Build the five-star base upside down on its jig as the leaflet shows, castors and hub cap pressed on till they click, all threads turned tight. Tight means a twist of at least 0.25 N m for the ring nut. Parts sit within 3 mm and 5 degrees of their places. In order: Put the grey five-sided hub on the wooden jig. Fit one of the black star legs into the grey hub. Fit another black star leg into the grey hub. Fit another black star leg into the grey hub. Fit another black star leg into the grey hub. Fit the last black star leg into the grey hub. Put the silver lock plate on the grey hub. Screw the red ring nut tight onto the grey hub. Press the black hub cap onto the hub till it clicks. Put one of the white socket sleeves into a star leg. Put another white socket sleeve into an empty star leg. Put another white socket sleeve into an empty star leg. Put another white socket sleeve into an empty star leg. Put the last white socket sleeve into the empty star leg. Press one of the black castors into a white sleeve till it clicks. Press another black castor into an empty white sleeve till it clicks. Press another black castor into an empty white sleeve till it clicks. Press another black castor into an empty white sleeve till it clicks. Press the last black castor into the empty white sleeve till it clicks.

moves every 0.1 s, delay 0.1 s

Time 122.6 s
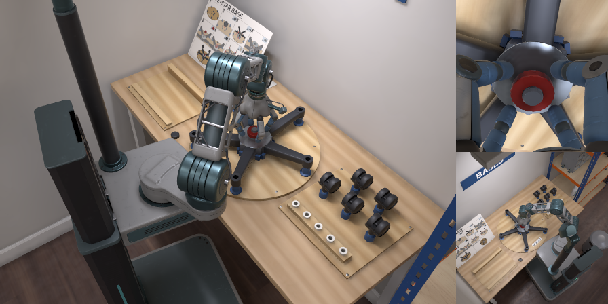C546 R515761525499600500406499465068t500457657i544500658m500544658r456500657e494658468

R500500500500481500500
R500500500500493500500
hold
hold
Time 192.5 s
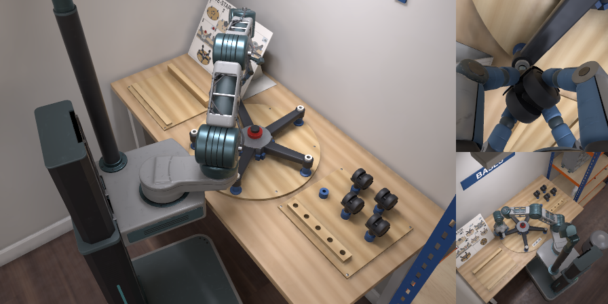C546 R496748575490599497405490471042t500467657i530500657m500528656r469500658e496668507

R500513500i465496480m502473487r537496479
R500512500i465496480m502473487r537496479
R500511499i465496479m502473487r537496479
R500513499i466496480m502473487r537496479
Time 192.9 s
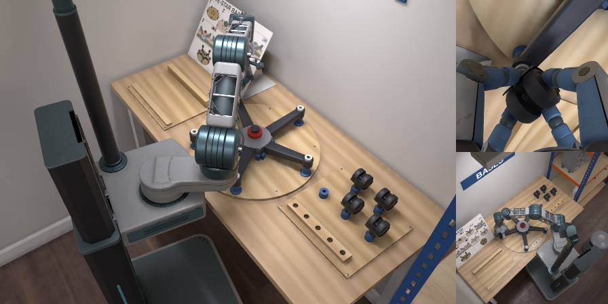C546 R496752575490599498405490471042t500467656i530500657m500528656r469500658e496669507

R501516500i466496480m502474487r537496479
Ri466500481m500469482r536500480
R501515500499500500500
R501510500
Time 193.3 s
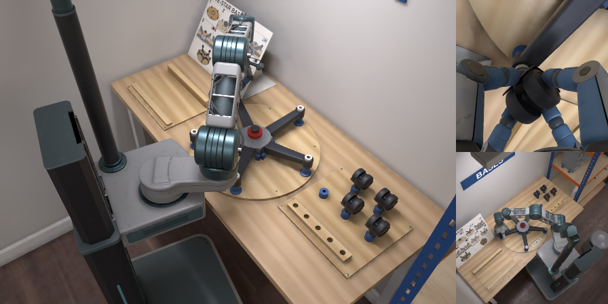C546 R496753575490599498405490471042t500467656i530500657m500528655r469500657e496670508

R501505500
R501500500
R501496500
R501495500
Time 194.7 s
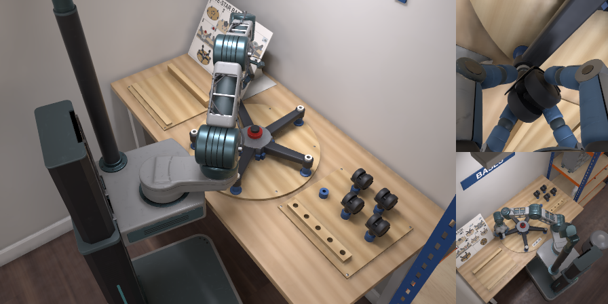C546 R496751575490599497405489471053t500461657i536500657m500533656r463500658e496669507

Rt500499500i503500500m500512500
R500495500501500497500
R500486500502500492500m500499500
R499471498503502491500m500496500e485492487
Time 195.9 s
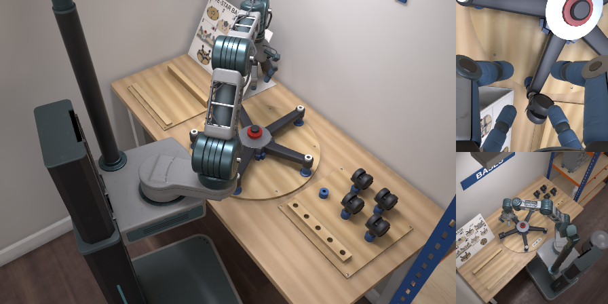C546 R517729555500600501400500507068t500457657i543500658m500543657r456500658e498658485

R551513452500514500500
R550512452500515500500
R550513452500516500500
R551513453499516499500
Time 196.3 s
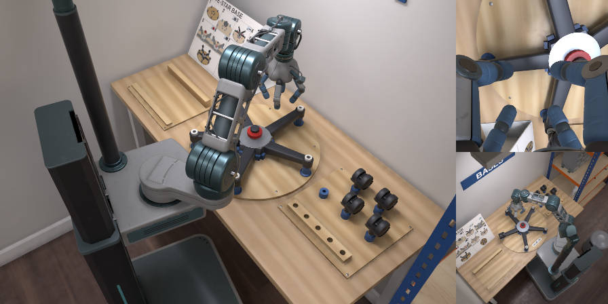C546 R539734534499600501404499528068t500457657i543500658m500543657r456500658e503657472

R551513453499515499500
R550513453500515500500e519510480
R550513452500516500500
R550513452500515499500
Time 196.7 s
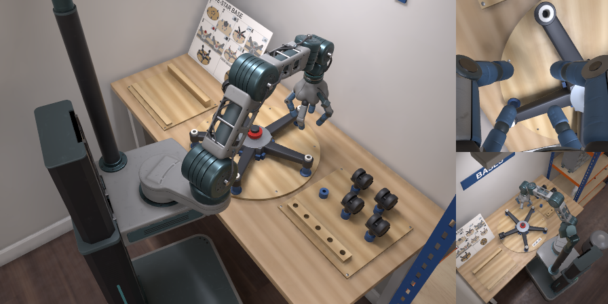C546 R560739515499600500413499549068t500457657i543500658m500543657r456500658e511660464

R551513453500512499500
R551514453500511500500
R551514453500511500500
R547515456500512499500
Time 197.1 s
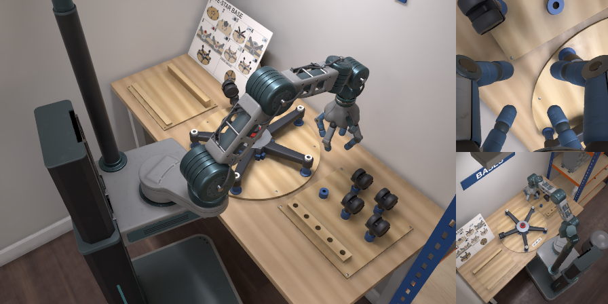C546 R581745494499600500424499565068t500457657i543500658m500543657r456500658e522665457

R541515461499513499500
R531514470499513499500e520519493
R520512482500511499500
R510508492500507499500
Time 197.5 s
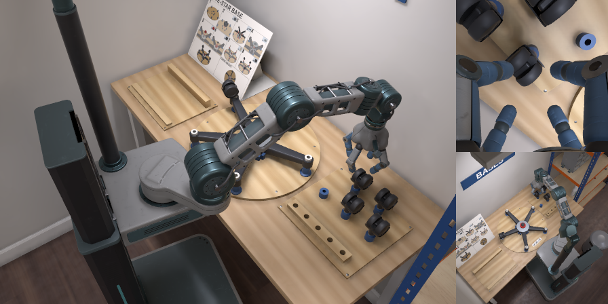C546 R599751477499600500437499577068t500457657i543500658m500543657r456500658e533673453

R503503499500503499500
R501501501
hold
hold
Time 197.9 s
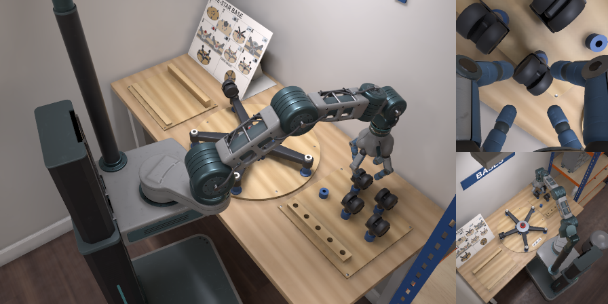C546 R602753475500600500442500582068t500457657i543500658m500543657r456500658e534675452

R499508501
R498517501
R498524500
R499524500
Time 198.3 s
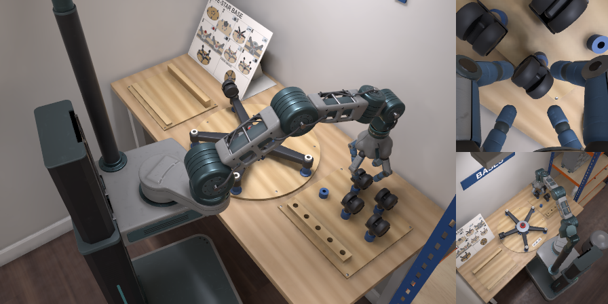C546 R601757475500600500442500581068t500457657i543500658m500543657r456500658e535676452

R500522500
R500518500
R500511500
hold
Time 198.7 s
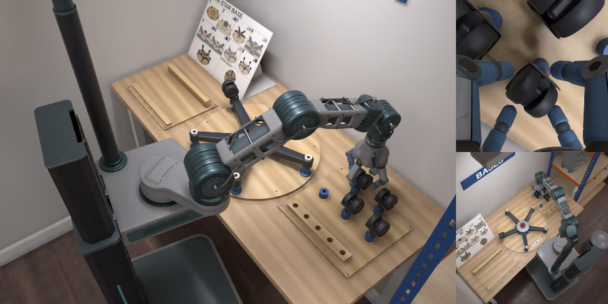C546 R601766475500600500442500581068t500457657i543500658m500543657r456500658e536679452

hold
hold
Rt500504500i495500500m500496500r506500499
hold
Rt500504500i495500500m500496500
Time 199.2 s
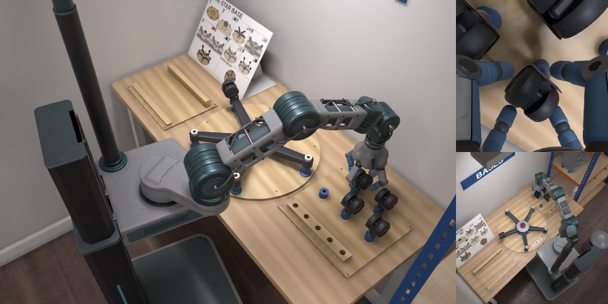C546 R601767475500600500442500581066t500457657i542500658m500543657r457500658e536679452

Rt500504500i495500500m500496500r505500500
Rt500504500i495500500m500496500
Rt500504500i495500500m500496500r504500500
Rt500504500i495500500m500496500r504500500
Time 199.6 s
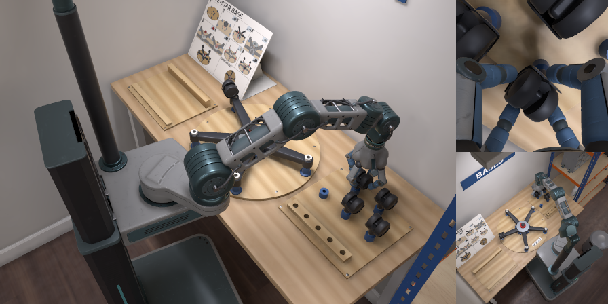C546 R601767475500600500442500581056t500463657i536500658m500537657r464500657e536679452

Rt500504500i500500499m500496500r504500500
Rt500504500i501500499m500496500r504500500
Rt500504500m500496500r499500500
Rt500503499i492500498m500495498r506500498
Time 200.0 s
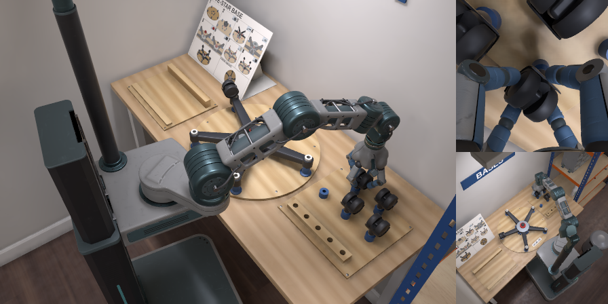C546 R601767475500600500442500581047t500468657i536500657m500533657r467500657e536679452

Rt500512495i478500492m500481492r520500492
Rt500520490i467500485m500469484r532500484
R500500500t500522489i465500482m500466482r533500482
R500495500r531500483
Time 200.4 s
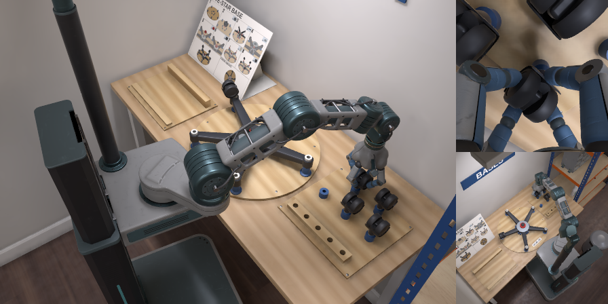C546 R601767475500600500442500581043t500470656i533500657m500531656r471500656e536679452

R500487500r530500484
R498477501500504500500
R496469501500511500500
R485467505500520500500
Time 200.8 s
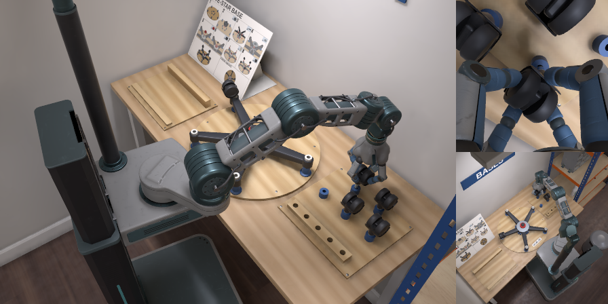C546 R601761475500600500446500584043t500470656i533500657m500531656r472500656e535677452

R469469510500529500500e474475496
R453474515500531501500
R443481517500529501500
R439488520500525501500
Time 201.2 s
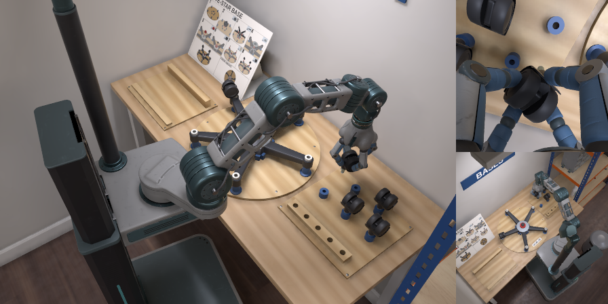C546 R586749480501600500482500598043t500470656i533500657m500531656r472500656e525666451

R437492521500522501500
R436495520500521501500
R436497520500523501500
R437497520501525501500
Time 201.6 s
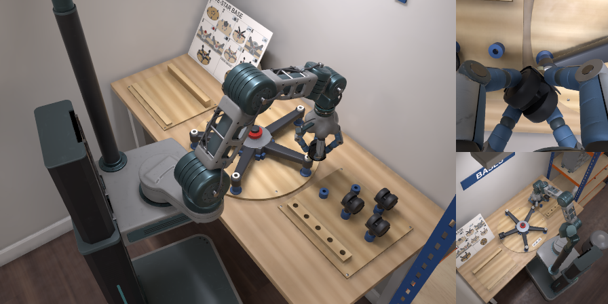C546 R560746489501600500516500599043t500470656i533500657m500531656r472500656e507655449

R437497521501526501500
R436497521500526502500
R436497521500526502500
R436497521500526502500e476496494
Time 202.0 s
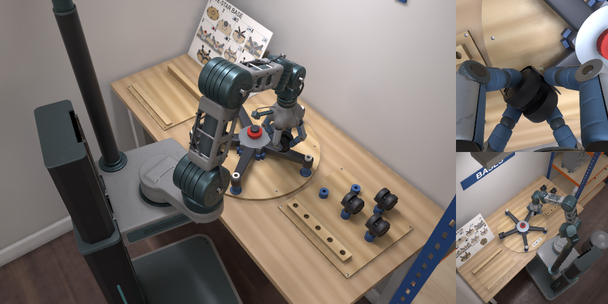C546 R533744497501600500551500586043t500470656i533500657m500531656r472500656e493649447

R436497520500526501500
R436497520500526501500
R436498522501525501500
R436498521501522501500
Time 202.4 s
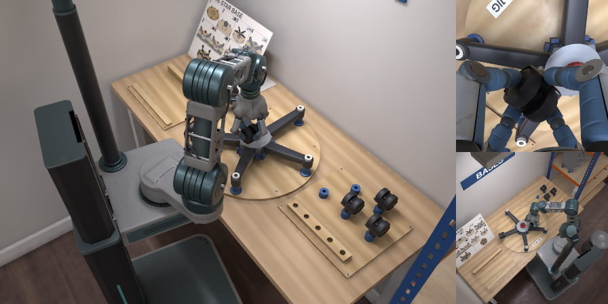C546 R507743506501600500580499560043t500470656i533500657m500531656r472500656e484647445

R435498521500519501500
R436499521499519501500e501498518
R437500522497521501500e506497529
R443501520495522500500e503500536
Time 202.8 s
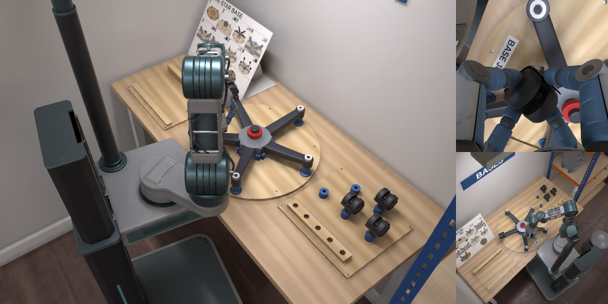C546 R480742514501600499594499534043t500470656i533500657m500531656r472500656e481646449

R453503516494523499500e496504537
R468505510495521500500e494505529
R483505506497515501500e497503518
R493504503499508501500
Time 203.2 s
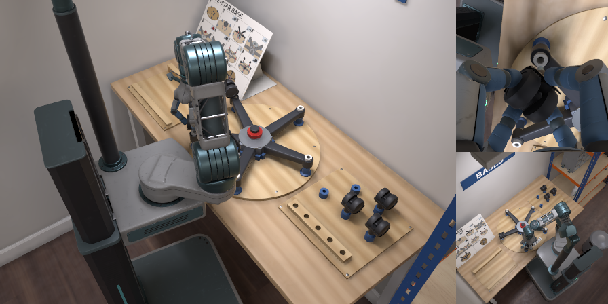C546 R463744520501600491600499504043t500470656i533500657m500531656r472500656e480647463

hold
hold
Ri465500482m501467482r529500485
hold
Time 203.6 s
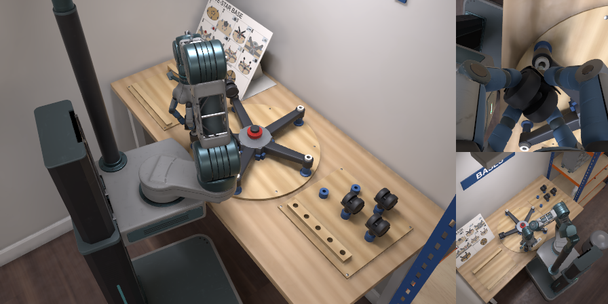C546 R462745521500600490600500499043t500470656i533500657m500531656r472500656e480647465

R501502500
R501505501501499500500
R501509501
R500510501
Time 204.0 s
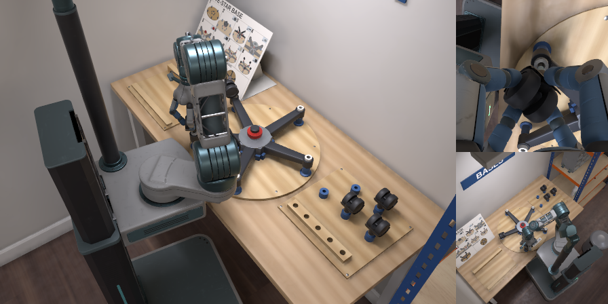C546 R462746521500600491600500500043t500470656i533500657m500531656r471500656e480647465

R500511500
R500513500
R500514500
R500512500
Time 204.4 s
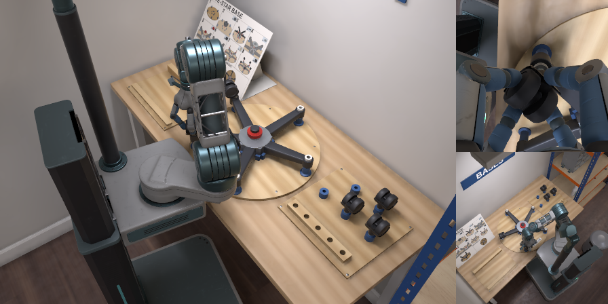C546 R462752521500600491600500500043t500470656i533500657m500531656r471500656e479648467

R500511500
R500515500i466500483m500467483r531500483
R501516501
R501516500
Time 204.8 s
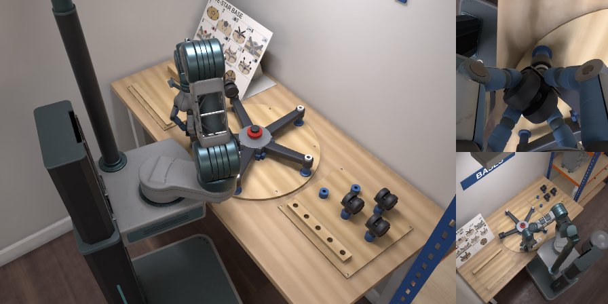C546 R462752521500600491600500500042t500470656i532500656m500531656r471500655e479648469

R501513501
R501508502
R501503502
R501498503
R501496502
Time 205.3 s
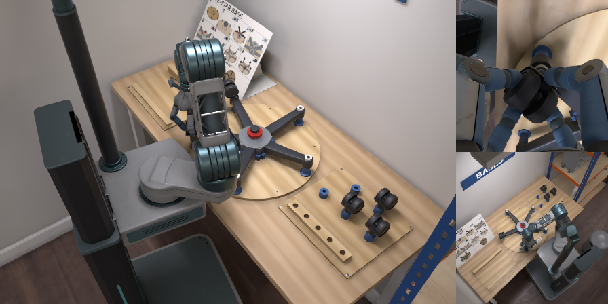C546 R462752521501600491600500501042t500470656i533500656m500531656r471500655e479649469

R501496501
hold
hold
Rt500516493i473500488m500474488r524500488
Rt500506498i491500497m500491497r508500497
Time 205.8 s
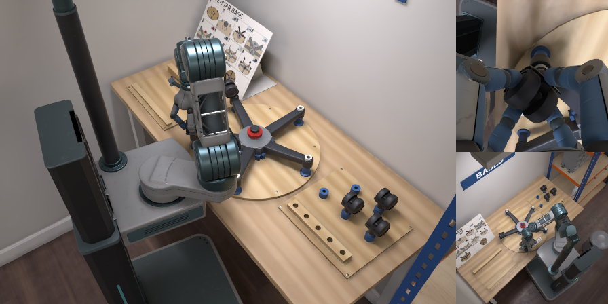C546 R462751522500600491600500500043t500470656i533500657m500531656r471500656e479648468

Rt500499500i501500500m500501500r499500500
Rt500497500i503500500m500503500r497500500
Rt500496500i504500500m500505500r495500500
Rt500490501i510500500m500510500r487500501
Rt500490501i507500500r486500501
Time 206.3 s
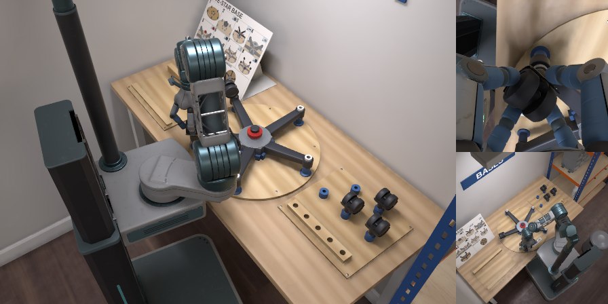C546 R462751522500600491600500500050t500466656i536500657m500535657r468500656e479648468

Rt500493501r486500501
Ri501500500r490500500
Rr498500500
R500499500501500500500r503500500
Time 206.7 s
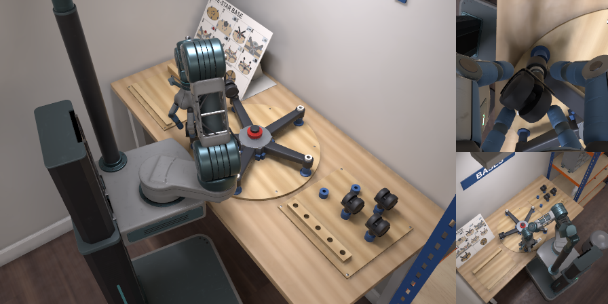C546 R462751522500600491600500500068t500457657i543500657m500543657r453500657e479648468

R500491499505500500500r505500500
R500480499508500500500
R502465498507498500500
R507455496503496500500
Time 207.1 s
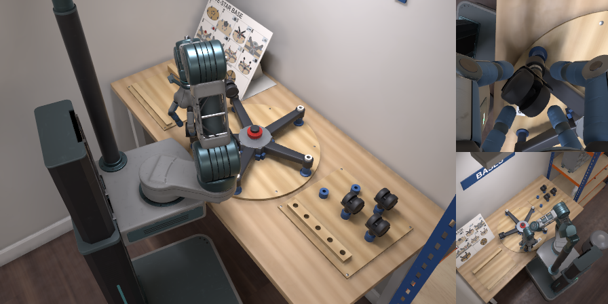C546 R462747522500600498600500500068t500457657i543500657m500543657r456500657e480647463

R526461486500492500500
R546474474499490500500
R558489467499490500500
R561499466499492499500
